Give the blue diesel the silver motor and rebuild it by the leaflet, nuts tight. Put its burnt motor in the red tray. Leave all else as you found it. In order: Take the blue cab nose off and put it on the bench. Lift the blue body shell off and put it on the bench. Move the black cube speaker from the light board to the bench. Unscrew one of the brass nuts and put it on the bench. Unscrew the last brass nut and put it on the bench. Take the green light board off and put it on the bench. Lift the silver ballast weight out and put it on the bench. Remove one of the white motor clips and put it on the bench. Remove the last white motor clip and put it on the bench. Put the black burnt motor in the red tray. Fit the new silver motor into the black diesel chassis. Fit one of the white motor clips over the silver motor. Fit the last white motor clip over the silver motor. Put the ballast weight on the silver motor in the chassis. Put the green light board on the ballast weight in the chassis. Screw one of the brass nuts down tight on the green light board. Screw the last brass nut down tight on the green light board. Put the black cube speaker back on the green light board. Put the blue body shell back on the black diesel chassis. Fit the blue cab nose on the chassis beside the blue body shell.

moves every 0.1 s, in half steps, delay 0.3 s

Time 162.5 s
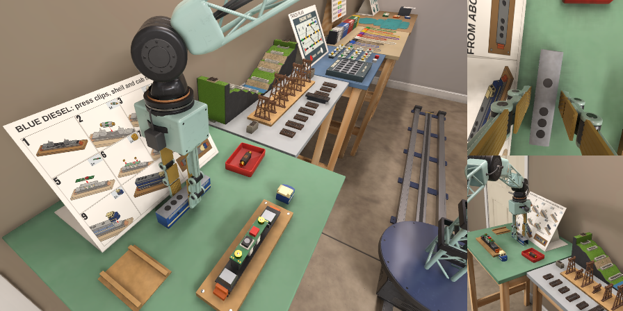C539 R469617359500600500583500445051e577486373

hold
R500500500500500500476
hold
R500500500
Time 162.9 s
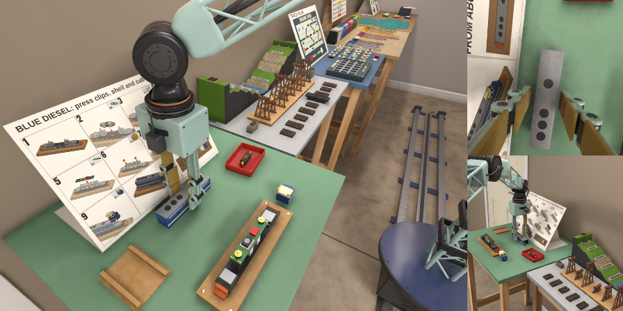C539 R469618359500600500583500445051e577487373

hold
hold
hold
hold
R500500500500500500492
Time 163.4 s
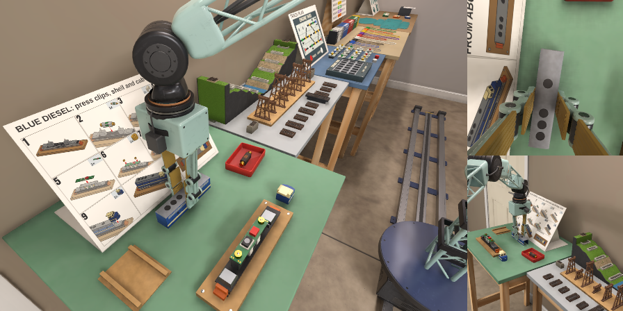C539 R469618359500600500583500445035e577487373

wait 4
R510478492
R520458480
R541442459
R557446440
R569452428
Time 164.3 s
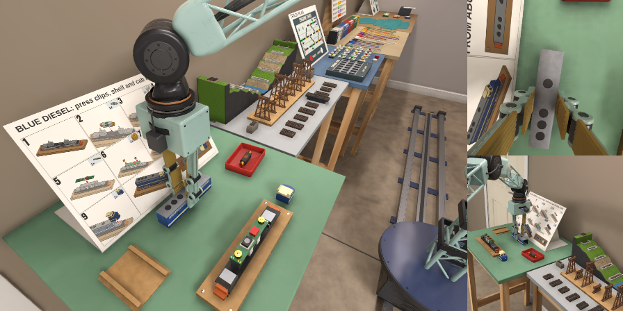C539 R470616358500600500583500445033e577485373

R571456426
R572464424
R574470425
R572476422499498496500
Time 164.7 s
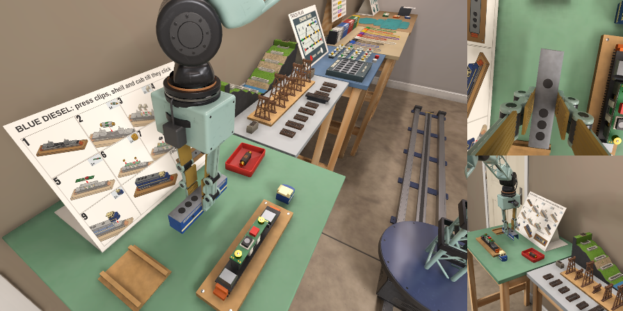C539 R482604345498600500583502445033e584465366

R569484426
R559494440
R541506457
R520508480
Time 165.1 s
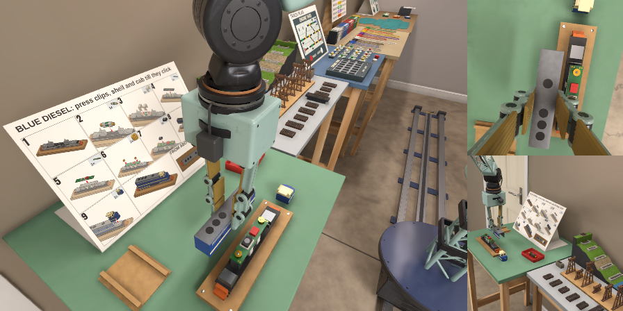C539 R496599331498600500584502445033e593450356

hold
hold
R498500500
hold
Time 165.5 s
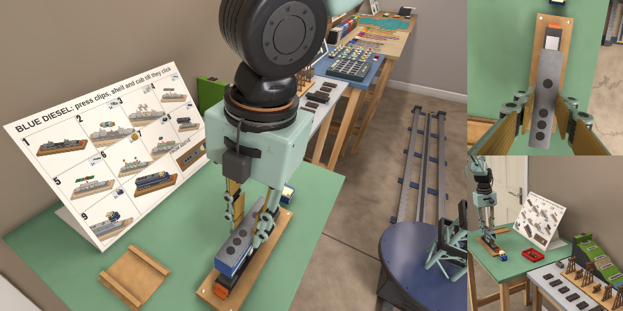C539 R506599321499600500584501446033e598445350

hold
hold
hold
R498500498
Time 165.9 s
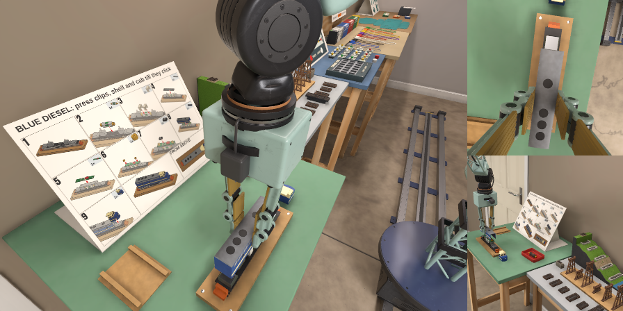C539 R505599321500600500584500446033e597446351

hold
R500500500
hold
R500508500
R500524500
R500536500
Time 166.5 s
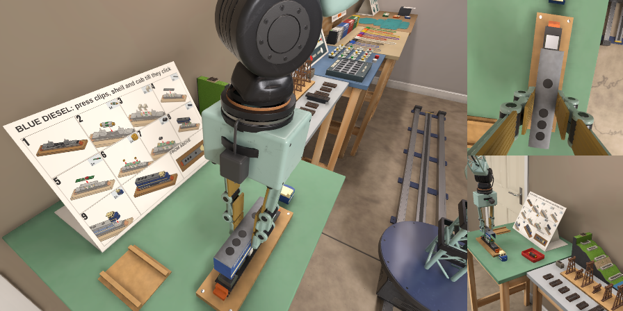C539 R505599321500600500584500446033e597446350

R500538500
R500532500
R500526500
R500520500
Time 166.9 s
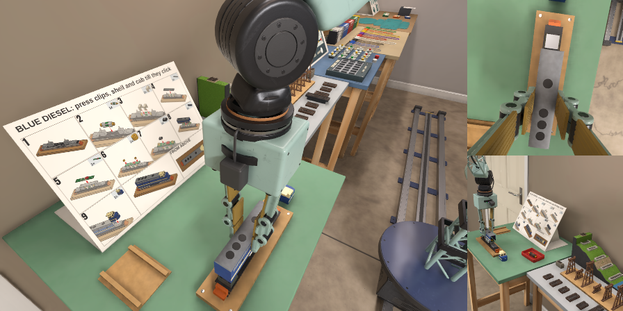C539 R505603321500600500584500446033e596449350

R500512500
R500506500
hold
R498504500500500500500
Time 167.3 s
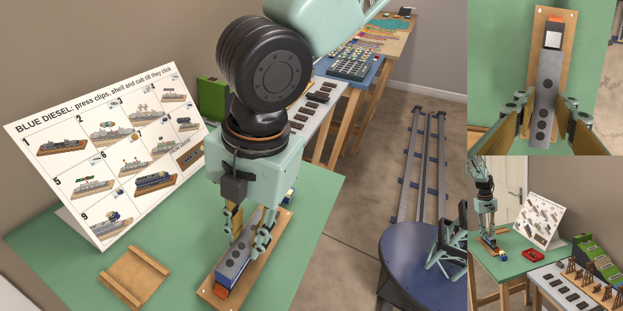C539 R505609321500600500584500446033e594452349

hold
hold
R500510500
R500516500
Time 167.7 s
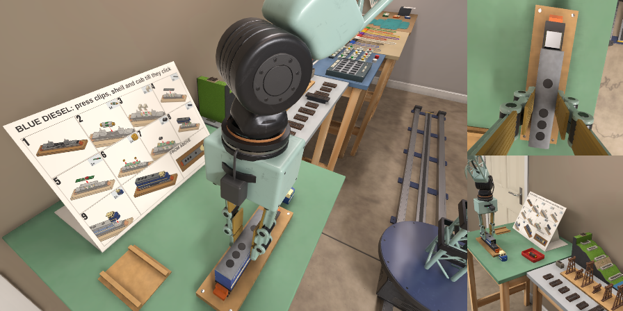C539 R505610321500600500584500446033e594453349

R500520500
R500524500
hold
R498522498
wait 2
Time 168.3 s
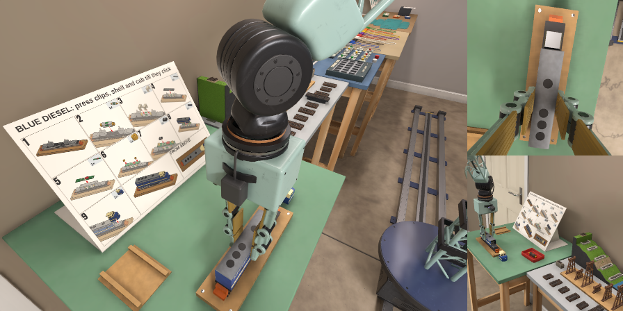C539 R505610321500600500584500446033e594453349

R498512500
R498504500
R498500498
R498496498
hold
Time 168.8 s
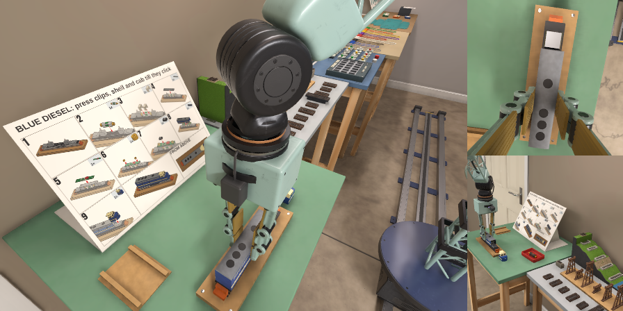C539 R505610321500600500584500446033e594453349

hold
R498496498500500500517
hold
hold
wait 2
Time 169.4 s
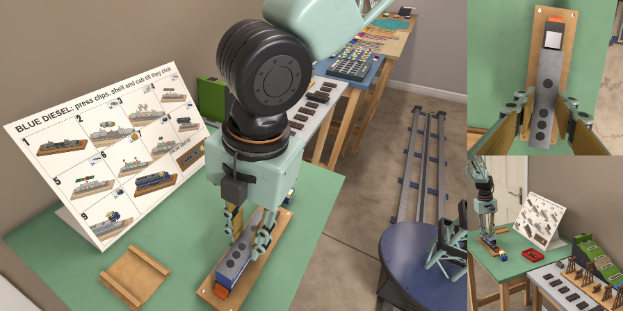C539 R505610321500600500584500446035e594453349

hold
R504492509
R514478523
R528466544
R544466566
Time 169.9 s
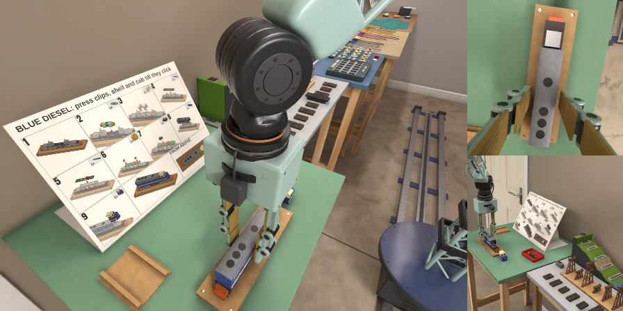C539 R505609321500600500584500446051e594453349

R553474582
R556482588
R556488588
R556494588
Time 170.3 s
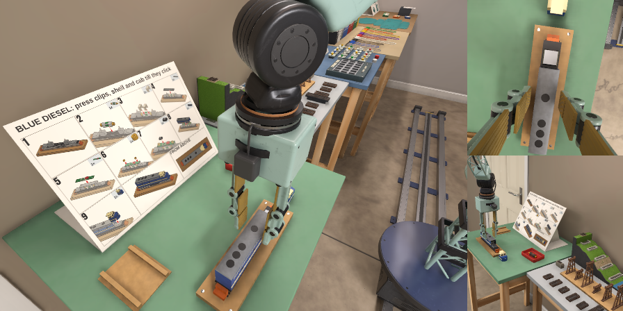C539 R511604330499600500584501446051e598443355

R556502588
R556514588
R547524572
R531532549
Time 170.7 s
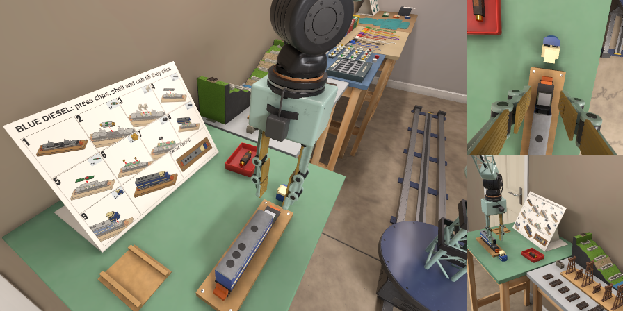C539 R523601349498600499584501446051e603430366

R515530525
R504518509
hold
R500498498
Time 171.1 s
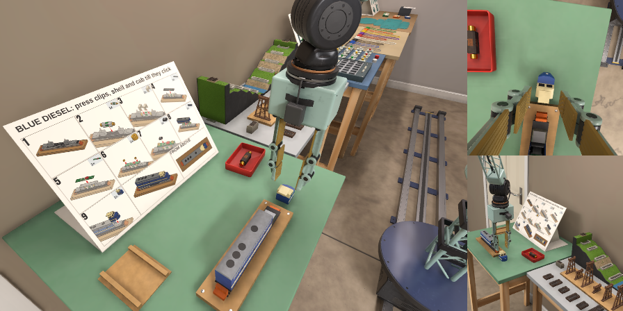C539 R533605364499600499584501446051e604427375

hold
R500502500
R498506500
R498520500
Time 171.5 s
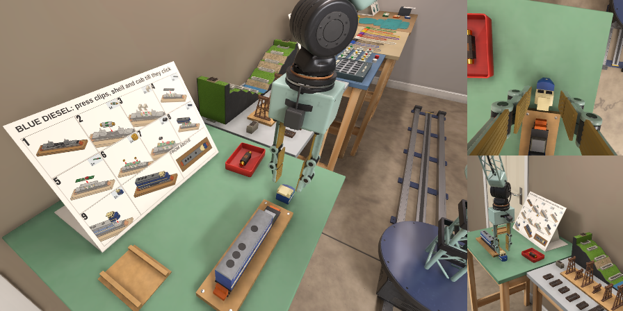C539 R534608365500600500584500446051e603428375

R498538500
R498546500
R500542500
R500526500
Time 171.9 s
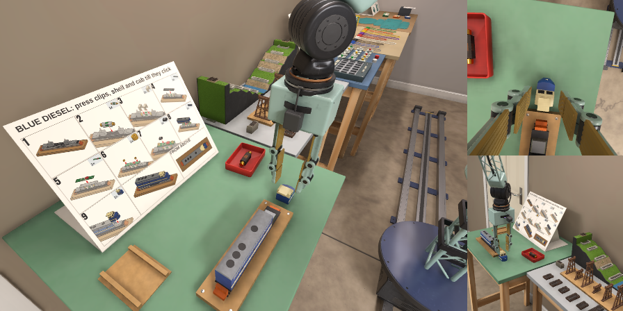C539 R533609365500600500584500446051e602429375

R500514500
R500506500
hold
R502500500500498500478
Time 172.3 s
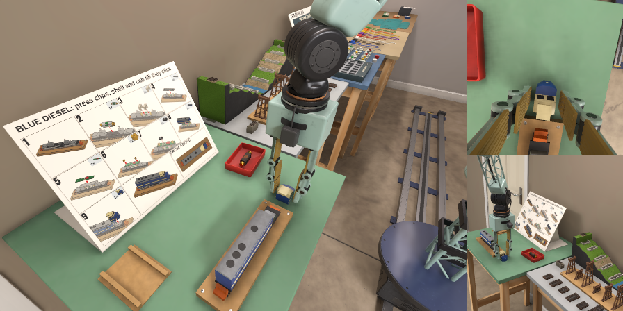C539 R533618365500600500584500446051e598435374

hold
R500500500
hold
hold
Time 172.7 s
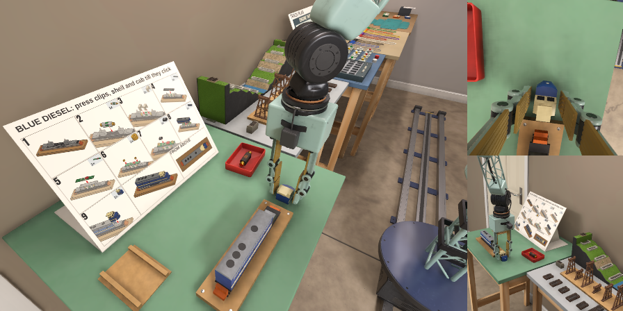C539 R533618365500600500584500446051e598436374

hold
R500500500500500500494
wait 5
R500500502
hold
hold
hold
R496478491
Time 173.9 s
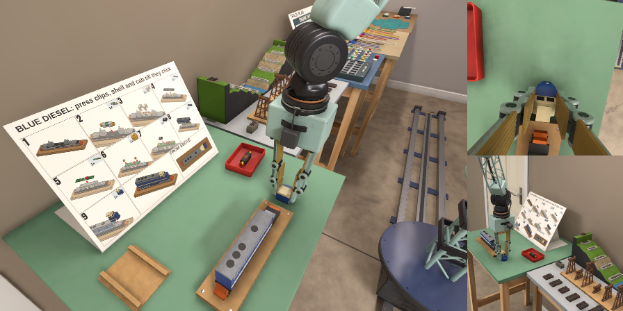C539 R533619365500600500584500446034e598436374

R490456480
R476442457
R460448435500502500500
R450454423
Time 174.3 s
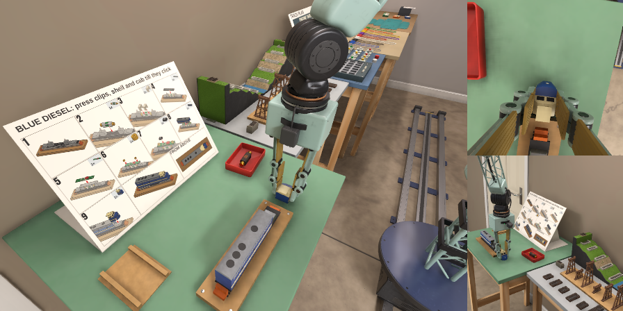C539 R532616364500600500584500446034e599435374

R450458421
R461464439
R475468461
R487480481
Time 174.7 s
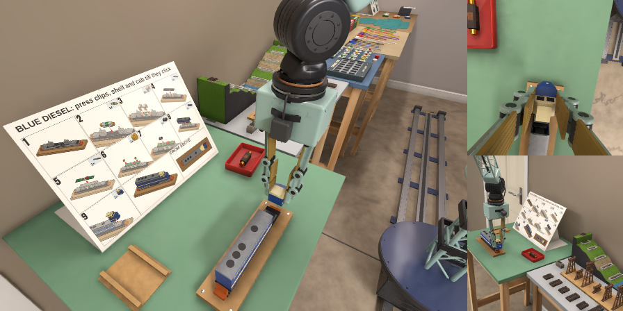C539 R524604350501600501584500445034e602432367

R495492495
hold
R500500500
R500502498
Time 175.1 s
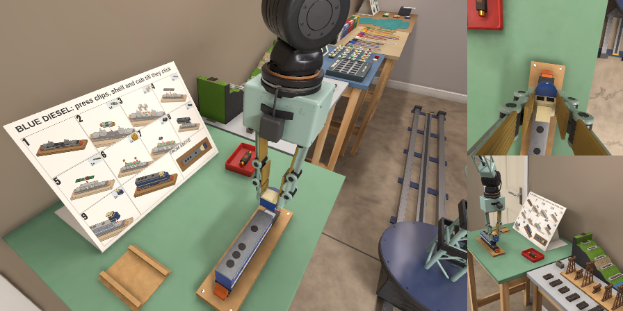C539 R519599343500600500584500446034e602433362

R498518500
R498536500
R498544500
R500538500
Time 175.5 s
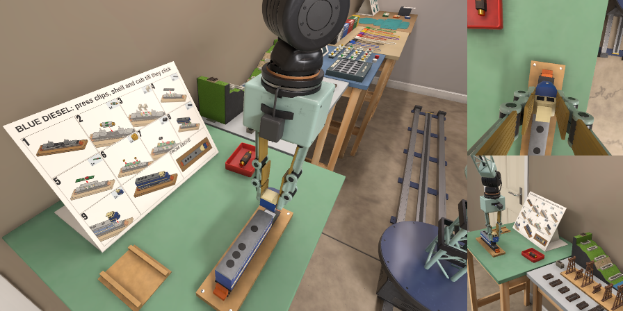C539 R519599343500600500584500446034e602432363

R500530500
R502526500
R502520500
R500510502
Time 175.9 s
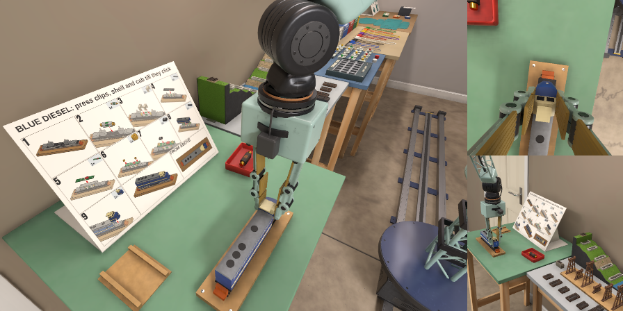C539 R519607343500600500584500446034e599438362

R500506500
hold
hold
R500510500
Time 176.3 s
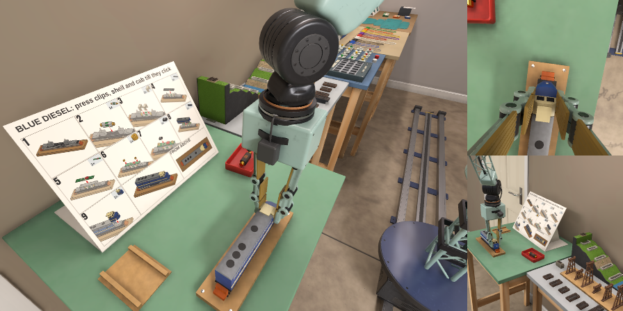C539 R519610343500600500584500446034e598440362

R500514500
R500518500
R500520500
hold
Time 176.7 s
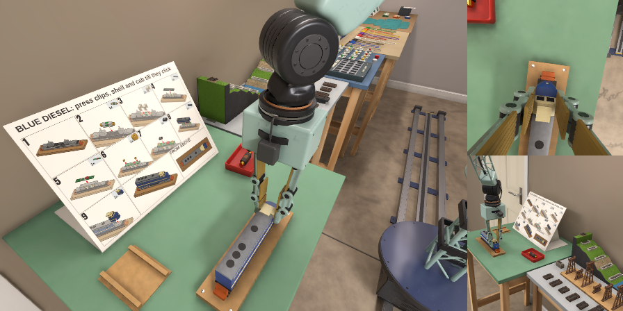C539 R519610343500600500584500446034e598440361

hold
R500510502
R500504502
R500498502
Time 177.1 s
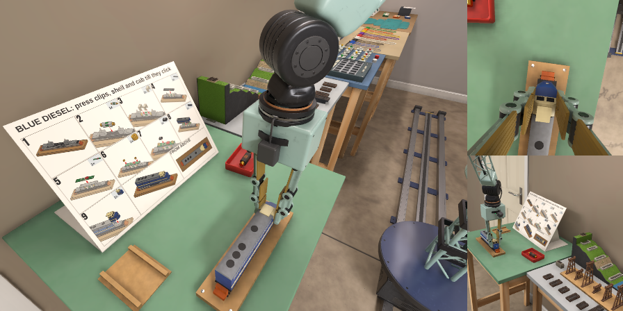C539 R519611343500600500584500446034e598440361

R500496500
hold
hold
R500496502500500500517
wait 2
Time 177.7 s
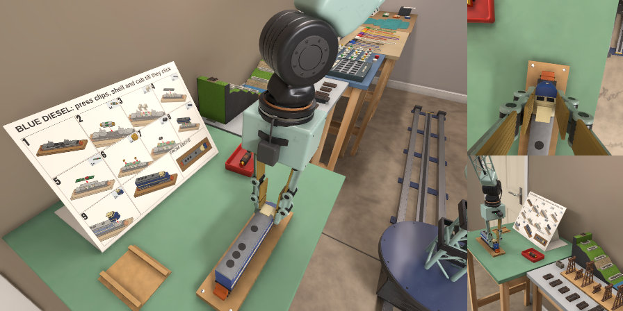C539 R519611343500600500584500446034e598440361

R500496500
hold
hold
R500486500502500500540
R500462500502500500540
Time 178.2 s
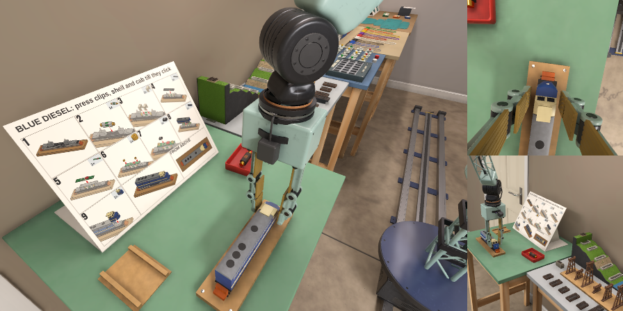C539 R519610343500600500584500446051e598439362

R500430498500500500540
R497406495
R494394491
R489394484
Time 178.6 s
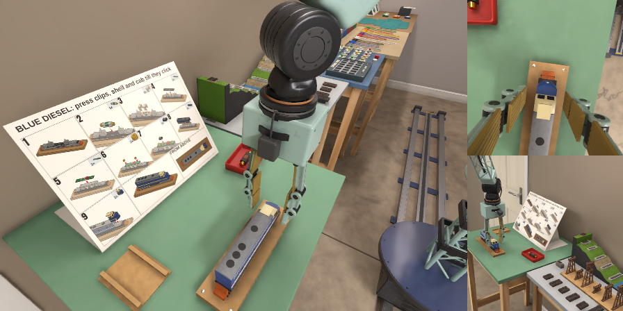C539 R519608343500600500584501446067e600437362

R489408482
R492428486
R495454493
R496480499
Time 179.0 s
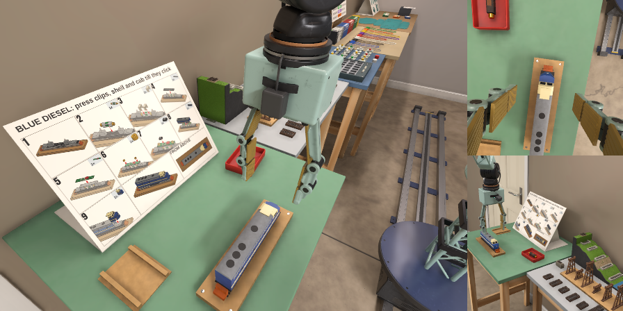C539 R518585341499600500584501446100e608425363

R498498500
hold
hold
hold
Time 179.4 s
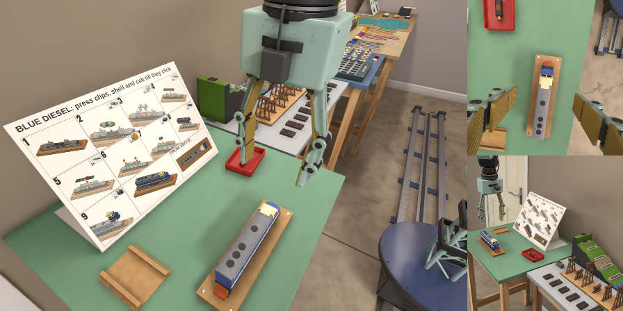C539 R517574339499600500584501446100e611421363

hold
hold
hold
hold
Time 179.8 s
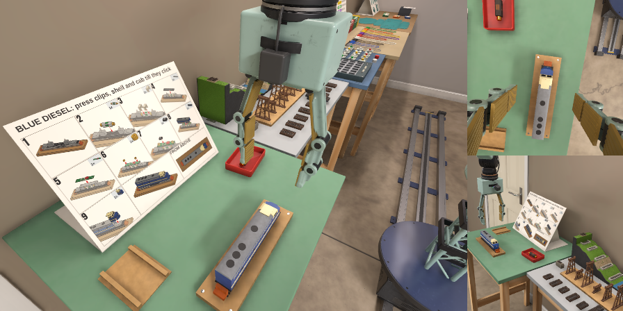C539 R517574339500600500584500446100e611422362

hold
hold
hold
hold
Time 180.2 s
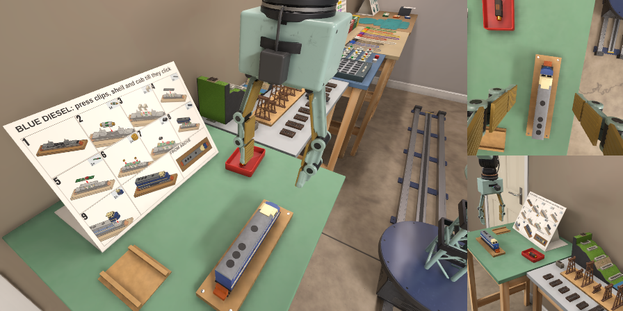C539 R517574339500600500584500446100e611422363

done
